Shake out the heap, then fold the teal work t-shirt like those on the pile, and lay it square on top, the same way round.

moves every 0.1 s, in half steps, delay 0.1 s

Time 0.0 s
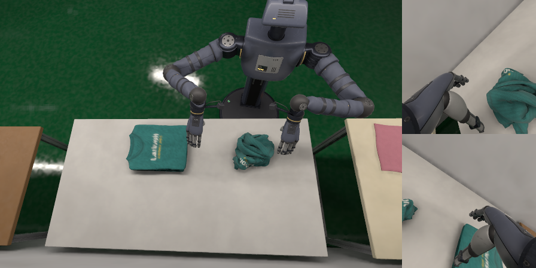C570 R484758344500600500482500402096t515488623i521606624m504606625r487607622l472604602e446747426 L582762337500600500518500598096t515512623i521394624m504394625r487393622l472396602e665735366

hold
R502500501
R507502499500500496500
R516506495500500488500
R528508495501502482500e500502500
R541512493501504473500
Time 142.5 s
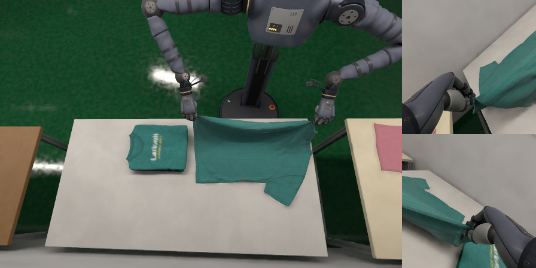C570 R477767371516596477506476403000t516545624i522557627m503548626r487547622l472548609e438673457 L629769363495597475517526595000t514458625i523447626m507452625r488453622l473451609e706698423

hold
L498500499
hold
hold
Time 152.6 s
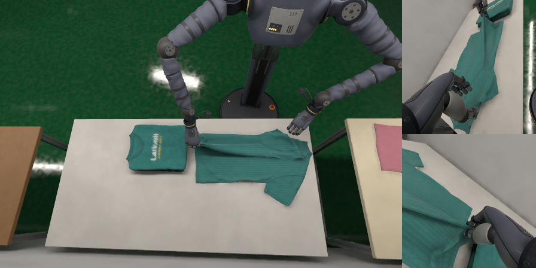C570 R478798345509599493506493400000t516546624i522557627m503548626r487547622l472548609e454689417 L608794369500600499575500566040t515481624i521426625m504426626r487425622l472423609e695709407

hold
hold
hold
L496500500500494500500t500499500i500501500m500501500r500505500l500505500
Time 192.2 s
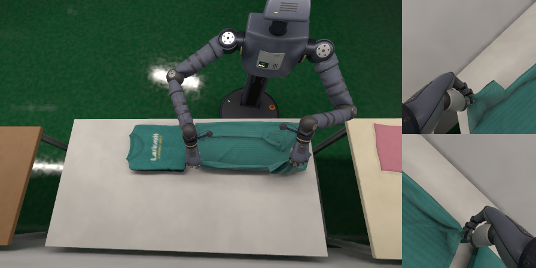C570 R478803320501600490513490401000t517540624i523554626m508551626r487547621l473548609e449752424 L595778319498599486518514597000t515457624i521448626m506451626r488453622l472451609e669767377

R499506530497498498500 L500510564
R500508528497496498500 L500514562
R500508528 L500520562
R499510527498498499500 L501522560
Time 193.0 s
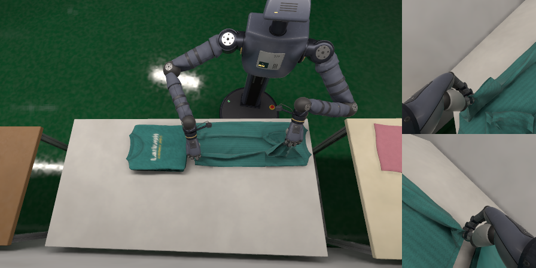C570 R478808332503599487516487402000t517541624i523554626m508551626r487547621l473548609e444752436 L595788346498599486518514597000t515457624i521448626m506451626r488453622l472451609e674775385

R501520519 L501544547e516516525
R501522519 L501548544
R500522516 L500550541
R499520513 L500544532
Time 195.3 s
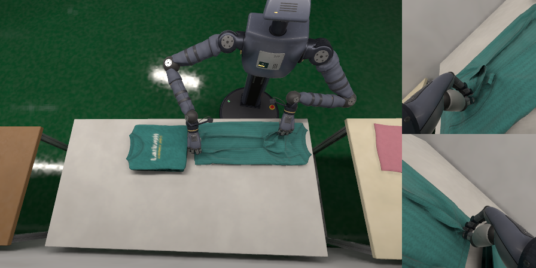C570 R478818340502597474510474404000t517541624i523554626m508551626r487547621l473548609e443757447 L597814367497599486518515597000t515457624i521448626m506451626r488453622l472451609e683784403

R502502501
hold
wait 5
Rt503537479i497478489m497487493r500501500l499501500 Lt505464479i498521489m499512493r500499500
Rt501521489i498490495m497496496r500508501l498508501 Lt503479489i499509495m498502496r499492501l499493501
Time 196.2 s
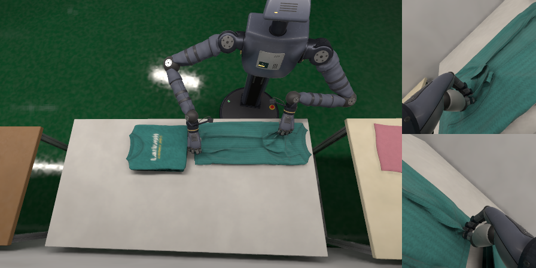C570 R478818340502596474510474404000t517541624i521554626m508551626r487548621l472549609e443757447 L597815367497599486518515597000t514456624i521447626m504451626r488453622l472451609e683784404

Rt499496499i500509500m497510500r499520502l498520501 Lt501506498i500491499m499485500r499483501l499481501
Rt498481500i500517499m498518501r499523501l500523500 Lt501522501i500483500m501482501r500475501l500479500
Rt498479501i499518499m498514499r501513499l501514499 Lt501526501i499481499m501479500r501483500l501486499
Rt499484501i499512499m498512499r501508498l501507499 Lt500519501i500487500m500488499r501492499l501492499
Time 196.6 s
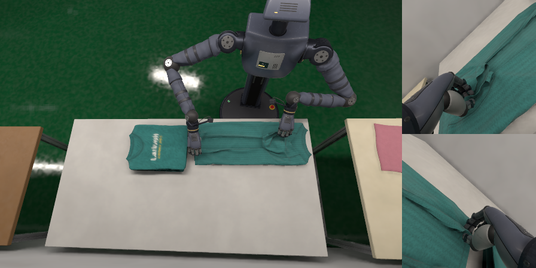C570 R478818340502596474510474404026t515527624i521569625m505567626r487569622l472571610e443757447 L597815367497599486518515597025t515473624i521432625m504433626r487430623l472430610e683784404

Rt500495500i500503500m499506499r501503499l501503499 Lt500506500i500496500m500495499r500498499l501495500
Rm500503500 Lr500499499
hold
Rl500501500
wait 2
R501486503504500500500 L500488500505504498500
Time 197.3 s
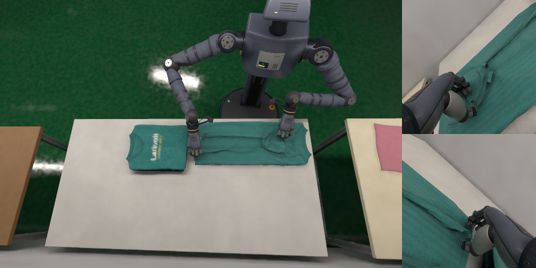C570 R478818340502596474510474404036t515521624i521572625m504572625r488572621l472574609e443757447 L597815367497599486518515597036t515479624i521428625m504428625r488428622l473425610e683784404

R500468504508498502500 L499474497510510499500
R501452507511496501500 L496460495513518498500
R503442511513494501500 L492450493514522496500
R501436514515488502500 L489444491512526495500
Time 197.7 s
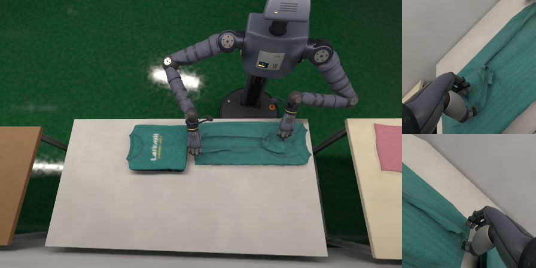C570 R478810342502598480512480403035t515521624i521572625m504572625r488572621l472574609e441751447 L596809367498600493527507596035t515479624i521428625m504428625r488428621l473425610e683779398

R502436517514480503500e492458498 L484442488506528497500
R502438517514478503500 L479444481503530499500
R501438519512478502500 L471444474503530499500
R500442521512478502500 L466444467503528499500
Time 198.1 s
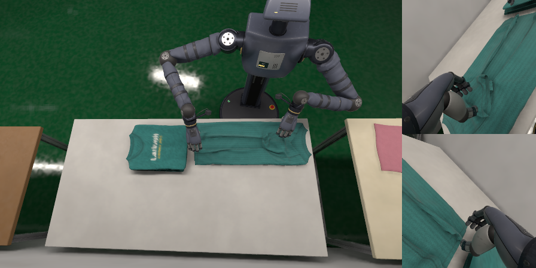C570 R479797346501600491526491404035t515521624i521572625m504572625r488572621l472574609e440744447 L592796364500600498547502588035t515479624i521428625m504428625r488428621l473425610e681773390

R499444522512478502500 L461446464503528499500
R499454518510482503500 L463456468503522499500
R499468513508488502500 L473466475502516501500
R501484507506492501500 L487482486500508500500
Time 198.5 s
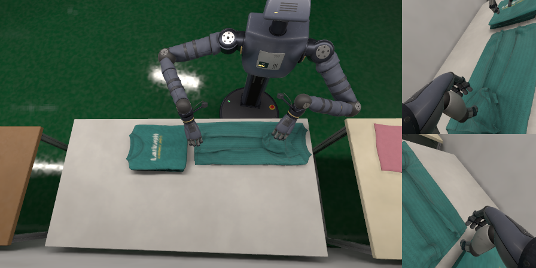C570 R478786350500600498540499408035t515521624i521572625m504572625r488572621l472574609e439741447 L584786357500600501563499578035t515479624i521428625m504428625r488428621l473425610e674769381

R501494503
R502500501 L500500500
hold
hold
hold
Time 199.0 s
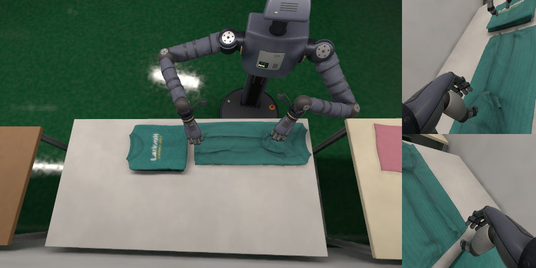C570 R478784351500600500542500409035t515521624i521572625m504572625r488572621l472574609e440740446 L583784356500600500564500576035t515479624i521428625m504428625r488428621l473425610e673769380

hold
R498502499
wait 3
B500500496
B500500485
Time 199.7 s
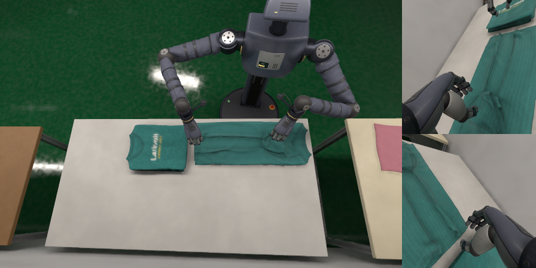C570 R478785351500600500542500409035t515521624i521572625m504572625r488572621l472574609e440741447 L583784356500600500565500576035t515479624i521428625m504428625r488428621l473425610e673769380

B500500469
R496500503 L497500501 B500500453
R495500504498502499500 L495500502500502500500 B500500441
B500500434
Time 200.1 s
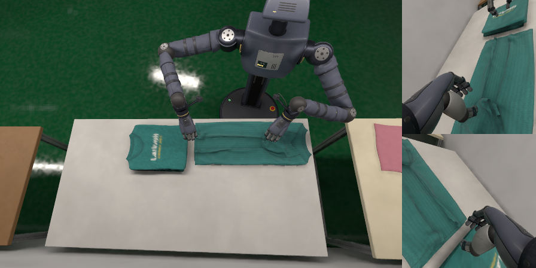C570 R466785362500600500532501405035t515521624i521572625m504572625r488572621l472574609e438740466 L571784356500600500572500569035t515479624i521428625m504428625r488428621l473425610e660769368

B500500432
B500500433
B500500438
B500500447
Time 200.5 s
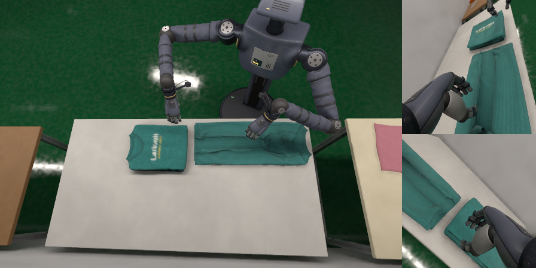C570 R445785391500600500509500400035t515521624i521572625m504572625r488572621l472574609e440740494 L546784361500600500586500550035t515479624i521428625m504428625r488428621l473425610e639769354

B500500461
B500500477
L504500497 B500500492
R503498495
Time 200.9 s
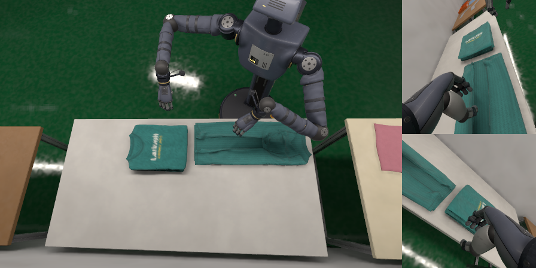C570 R439785402500600500501500400035t515521624i521572625m504572625r488572621l472574609e443740505 L537784364501600500590499543035t515479624i521428625m504428625r488428621l473425610e629769350

L503500499
R500500500
L500500500500498500500
hold
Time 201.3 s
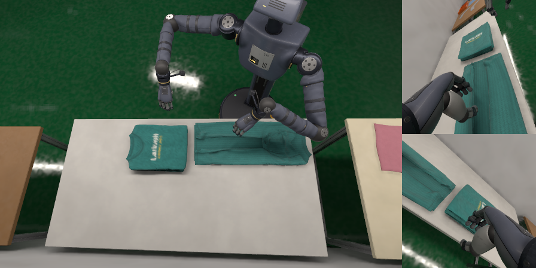C570 R439785401500600500501500400035t515521624i521572625m504572625r488572621l472574609e443741505 L538784363500600500590500543035t515479624i521428625m504428625r488428621l473425610e630769350

hold
R507504495500492500500r500501500 L487504490
R518508489500484500500 L470510481
R528514483500476500500 L450514467
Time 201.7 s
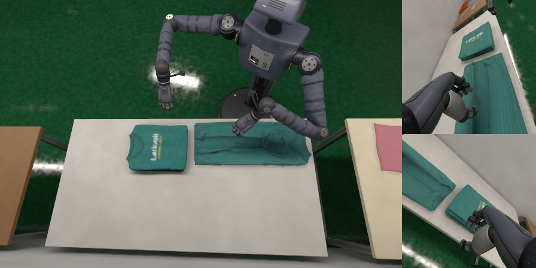C570 R442785400500600500507500400035t515521624i521572625m504572625r488573621l472574609e442741503 L535785361500600500590499544035t515479624i521428625m504428625r488428621l473425610e627769350

R532518479500470500500 L437518458
R536520477500466500500 L433520456
R538520478500466500500 L433520456499502502500
R538520478500466500500 L433518456
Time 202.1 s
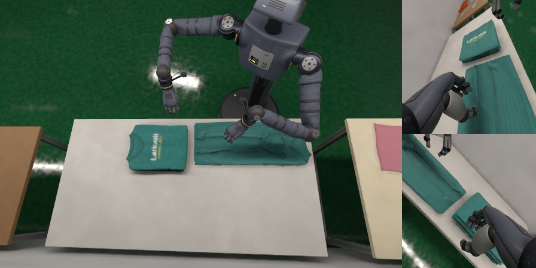C570 R448789396500600500528500404035t515521624i521572625m504572625r488573621l472574609e442745497 L522789353501600501590499544035t515479624i521428625m504428625r488428621l473425610e617770349

R538518478500466500500 L433518456
R538518478500466500500 L431520455
R538520478500466500500 L431520455
R538520478500468500500 L433520456
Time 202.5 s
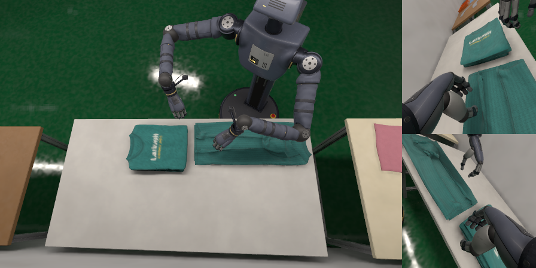C570 R457794391500600500554500416035t515521624i521572625m504572625r488573621l472574609e442749488 L506794342501600501590499543035t515479624i521428625m504428625r488428621l473425610e604770350

R538518478500468500500 L433520456499502502500
R538518478500466500500 L432520457
R538520478500466500500e505510455 L431518455
R538520478501466498500 L431520455
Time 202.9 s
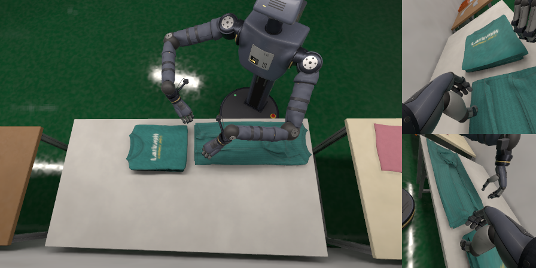C570 R466798386500600500574500433035t515521624i521572625m504572625r488573621l472574609e443752478 L491798332500600501591499542035t515479624i521428625m504428625r488428621l473425610e590768352

R535518478500468500500 L435518457
R529514482500474500500 L448514466
R520510488500482500500 L461510476
R512504495500490500500 L480504486
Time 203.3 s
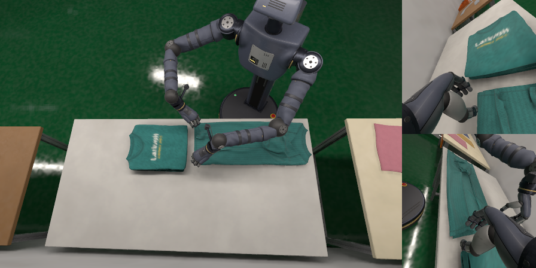C570 R471802382500600500585500447035t515521624i521572625m504572625r488573621l472574609e445754470 L480802325500600501591499542035t515479624i521428625m504428625r488428621l473425610e578763356

hold
hold
hold
hold
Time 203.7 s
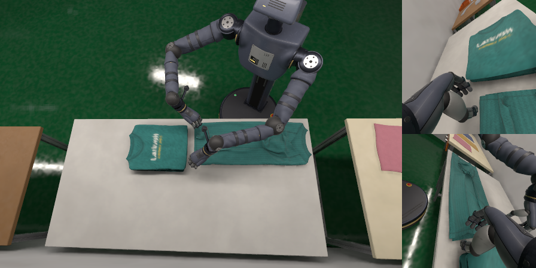C570 R472802382500600500587500450035t515521624i521572625m504572625r488573621l472574609e445755469 L479802324500600500591500542035t515479624i521428625m504428625r488428621l473425610e577763356

hold
R504510497 L499510502
R506520497 L499520502
R511532497 L498532503500502500500
